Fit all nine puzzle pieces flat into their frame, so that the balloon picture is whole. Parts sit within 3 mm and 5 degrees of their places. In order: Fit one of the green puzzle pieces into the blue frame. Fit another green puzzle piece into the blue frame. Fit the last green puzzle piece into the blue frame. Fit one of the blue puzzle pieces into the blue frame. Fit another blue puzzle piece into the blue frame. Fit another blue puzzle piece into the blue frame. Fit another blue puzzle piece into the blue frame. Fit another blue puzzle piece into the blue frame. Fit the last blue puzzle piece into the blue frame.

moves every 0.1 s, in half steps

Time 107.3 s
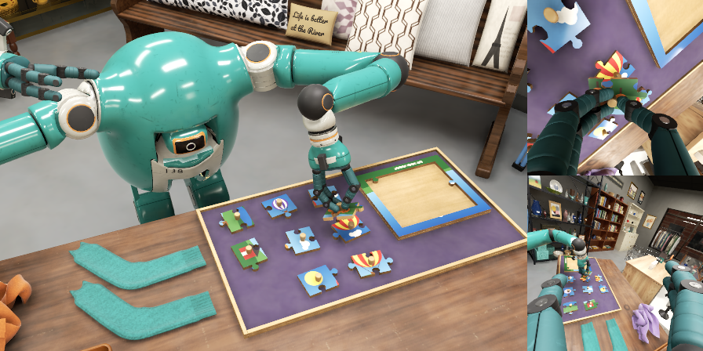C541 R421609439598513487493464407126t500425646i512574647m488574647e326666452 L540695455526592471587465466002t500510645i512490647m488491647e574655531

L596500607498438514500e517462638
L592504601504440521500
L588510595511444531500
L577516579516452539500
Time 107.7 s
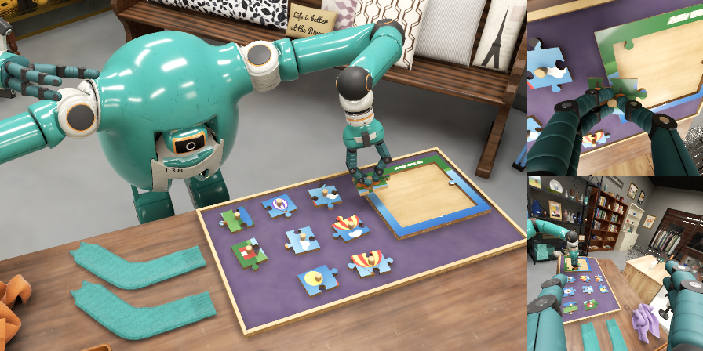C541 R421609439598513487493464407126t500425646i512574647m488574647e326666452 L563696481521597486597481513002t500510645i512490647m488491647e576647559

L558518558517464542500
L537520536515478537500
L519522517509490524500
L507520505505496513500
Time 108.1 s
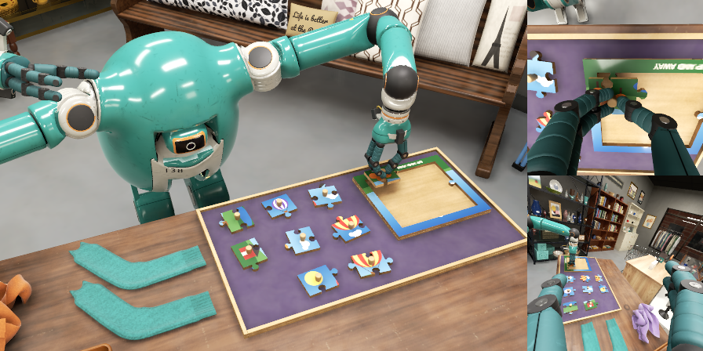C541 R421609439598513487493464407126t500425646i512574647m488574647e326666452 L571701490497600497595504530002t500510645i512490647m488491647e574645566

L502516501
L500510500t500496499i500504499m500502499
hold
hold
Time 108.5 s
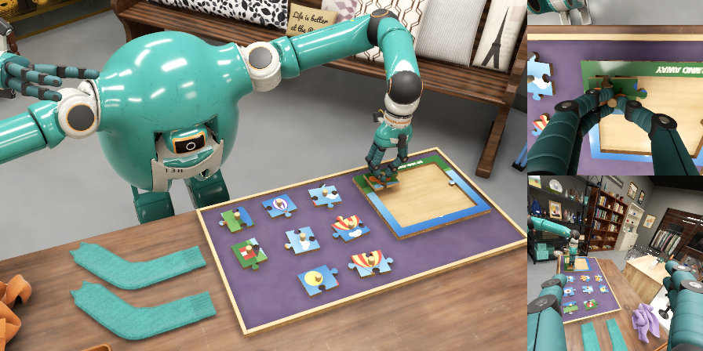C541 R421609439598513487493464407126t500425646i512574647m488574647e326666452 L571703490495600498595506531002t500510646i512490647m488491647e575646565

hold
L503502499500502500500
L504504500
L507506503
